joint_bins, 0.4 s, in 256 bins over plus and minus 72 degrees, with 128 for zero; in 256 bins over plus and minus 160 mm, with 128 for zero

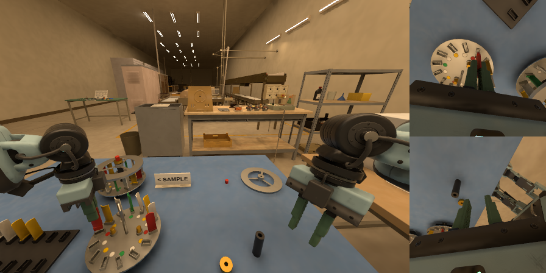R joints 135 57 -83 117 -62 94 -56, 414 -217 155, -12 24 -96, -87 -49 -1, 28. L joints 143 52 -102 103 -76 93 164, 509 279 113, -1 1 -100, 91 41 0, 5. Torso joints 343. Base. Camera 229 -5 433, 93 -4 -35, -5 -100 0

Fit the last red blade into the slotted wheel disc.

128 128 128 128 128 128 128 66 128 128 128 127 129 128 128 1 128 128 128 128
